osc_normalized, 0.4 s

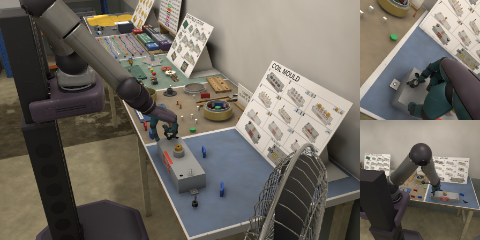R 322 -275 75, 0 0 -100, 100 1 0, 29, tips 15 17 124, 16 79 125, 6 44 74, -10 40 66, -22 39 60. Base. Camera 46 -1335 706, 26 85 -46, 95 -32 -4

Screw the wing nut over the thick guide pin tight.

[-0.014, -0.009, 0.001, 0.000, 0.000, 0.000, 0.40, 0.000, 0.000, 0.000, -0.004, -0.012, 0.001, 0.000, 0.000, 0.000, 0.000, 0.000, 0.000, 0.000, 0.000, 0.000, 0.000, 0.000, 0.000]
